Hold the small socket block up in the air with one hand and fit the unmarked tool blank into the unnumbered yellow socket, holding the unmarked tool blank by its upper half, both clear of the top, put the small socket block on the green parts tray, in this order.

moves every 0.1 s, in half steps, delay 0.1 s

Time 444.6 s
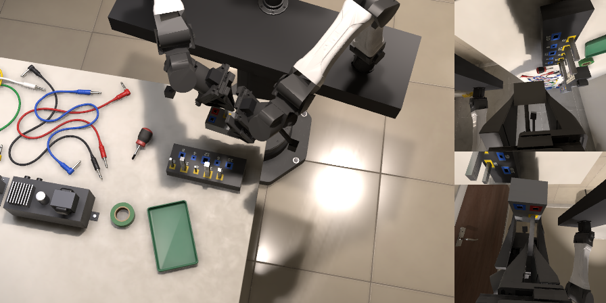C569 R495816398581554475533494594007 L494831395422558524469498405049

R502516500
R502516500
R502510500
R500506502498500502500
hold
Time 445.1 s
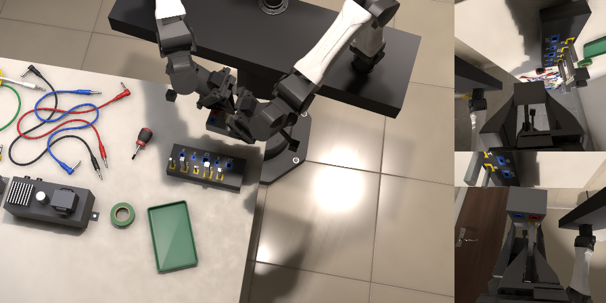C569 R496820397581553475532496594007 L495832395423559523469498405049

hold
R500502502500500502516
R500500500500500500500
hold
R498498502
R483490508
R464480518500500500522
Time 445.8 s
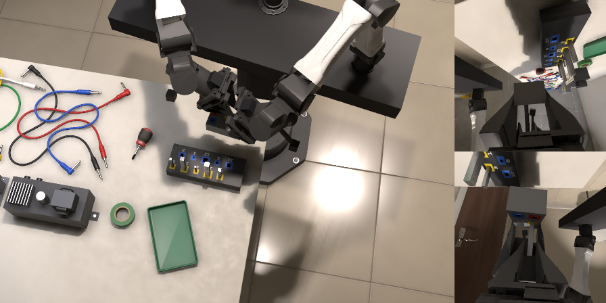C569 R495820397581554475533496594023 L495832395423559523469498405049

R438464536
R421452550498500498531 L483470496
R423454562 L473462479497498512500
R437464564 L460452454495492511500
R453478562 L445446430495484511500
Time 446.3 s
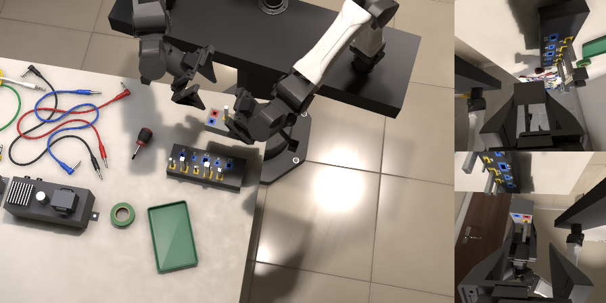C569 R479812406580554474533497594075 L493831393422558522471498404049

R464486553 L435444411495480513500
R478492533 L432448403495480513500
R492494517 L430454400495480511500
L432464401495478511500
L432474401495478511500
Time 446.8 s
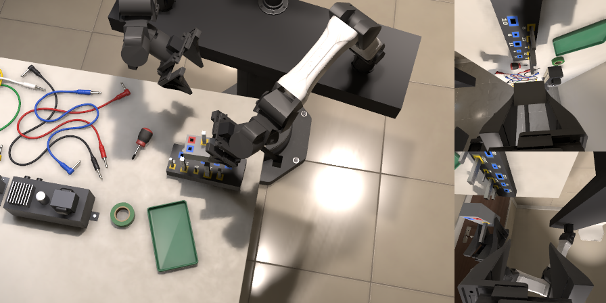C569 R473810414580554474533496594075 L479825371418557506491497400049

L432486405495478511500
L432494405495478511500
L431504412493478511500
L430512420491480513500
L435526425491480513500
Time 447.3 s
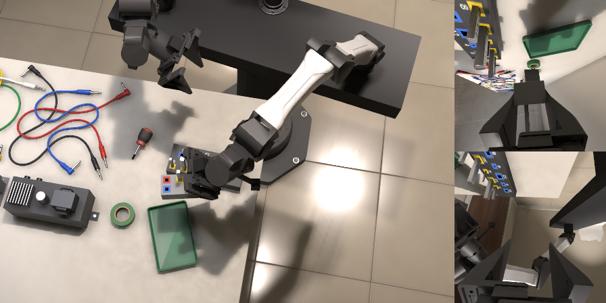C569 R473810414580554474533496594075 L466830352418557492509498400049

L438536439493480513500
L446536454493484513500
L454528465491490513500
L461512474
L465496478
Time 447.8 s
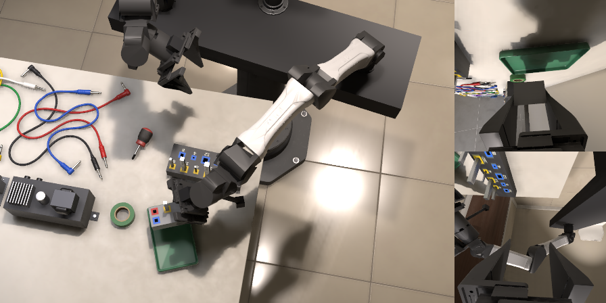C569 R473810414580554474533496594075 L458848342420557480523499403049

L472476481
hold
hold
hold
L480466484490504513500
L484478484492506515500
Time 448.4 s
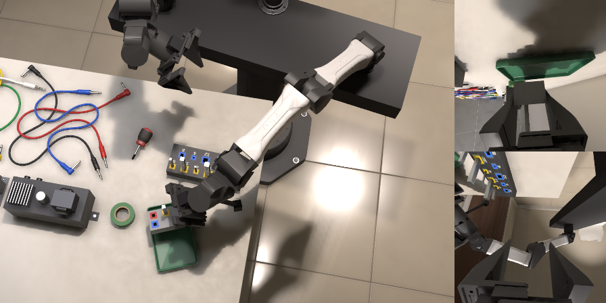C569 R473810414580554474533496594075 L458852341420557480523499403049

L482480488
L484476486
hold
hold
hold
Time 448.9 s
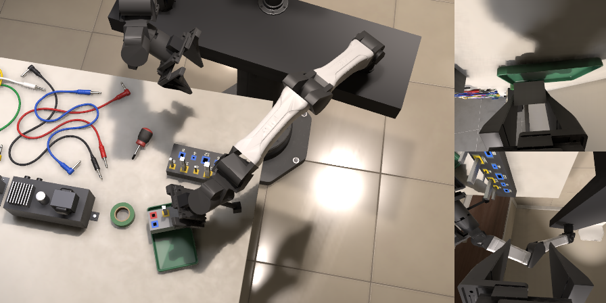C569 R473810414580554474533496594075 L458856341419556482522500402049

L491472479489500509500
L495484476489498507500
L495498478491498507500
L494508483493500507500
L497518488495500505500
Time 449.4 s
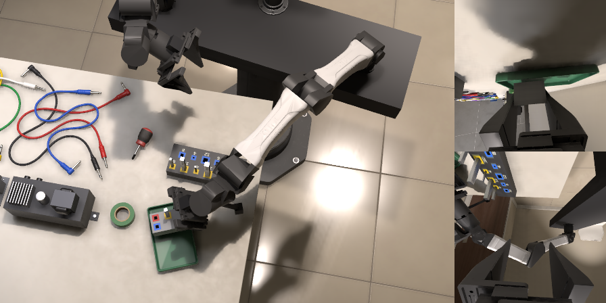C569 R473810414580554474533496594075 L459859341421558481523500403049

L499520492496500502500
L497506490497500504500
hold
hold
L497506492496500502516
